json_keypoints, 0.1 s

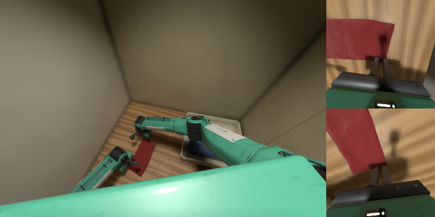R 550 64 36, -1 -2 -100, 63 77 -2, 12. L 368 181 34, 0 -6 -100, -79 61 -3, 13. Base. Head -9 52. Camera 130 -8 906, 61 -9 -79, -15 -99 0
{"right": {"points": [550.8, 65.9, 155.5, 539.7, 51.7, 35.8, 560.0, 76.3, 35.2]}, "left": {"points": [368.9, 188.5, 153.6, 355.1, 191.5, 33.3, 381.5, 171.3, 34.4]}, "base": [0.0, 0.0, 0.000], "head": [-0.151, 0.902]}

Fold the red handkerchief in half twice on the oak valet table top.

{"right": {"points": [547.2, 47.3, 170.4, 533.9, 39.1, 50.4, 557.5, 60.5, 50.5]}, "left": {"points": [385.5, 183.6, 166.8, 370.6, 187.3, 46.4, 398.7, 165.9, 47.5]}, "base": [-0.1, 0.0, 0.000], "head": [-0.149, 0.905]}
